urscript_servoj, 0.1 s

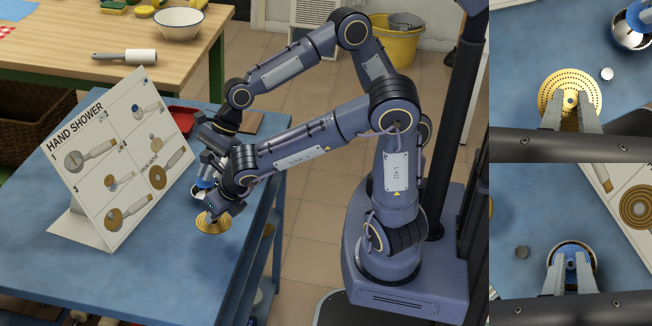R joints -37 41 -10 84 4 39 149, 537 87 80, 28 40 -87, 82 -57 0, 12. L joints -49 13 -62 112 16 37 128, 467 240 86, 41 -22 -89, -47 -88 0, 17. Torso joints 370. Base. Camera 131 1280 1030, 20 -78 -59, -97 -25 1
servoj([-0.6384, 0.7202, -0.1756, 1.4635, 0.0736, 0.6796, 2.5980]) # right
rq_move(226) # right
servoj([-0.8606, 0.2335, -1.0756, 1.9525, 0.2864, 0.6534, 2.2256]) # left
rq_move(216) # left
set_torso([0.370])
set_base([0.000, 0.000, 0.0000])

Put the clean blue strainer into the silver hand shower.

servoj([-0.6374, 0.7174, -0.1754, 1.4759, 0.0742, 0.6699, 2.5959]) # right
rq_move(255) # right
servoj([-0.8615, 0.2329, -1.0761, 1.9526, 0.2857, 0.6536, 2.2263]) # left
rq_move(255) # left
